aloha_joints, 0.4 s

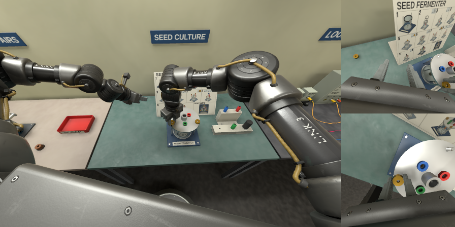R joints 98 -15 -110 73 -71 14 -53, 496 83 167, 0 -1 -100, 79 -62 0, 27. L joints 108 55 -123 123 -34 -31 -54, 577 280 245, 67 -23 -71, -33 -94 0, 49. Torso joints 795. Base. Camera 126 15 686, 63 13 -76, 20 -98 0
[1.887, 0.956, -2.145, 2.152, -0.599, -0.547, -0.946, 0.44, 1.707, -0.265, -1.925, 1.274, -1.240, 0.237, -0.920, 0.25, 0.795, 0.000, 0.000, 0.000]

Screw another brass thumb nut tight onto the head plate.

[1.887, 0.957, -2.145, 2.152, -0.599, -0.546, -0.947, 0.44, 1.691, -0.262, -1.902, 1.264, -1.263, 0.219, -0.010, 0.21, 0.794, 0.000, 0.000, 0.000]
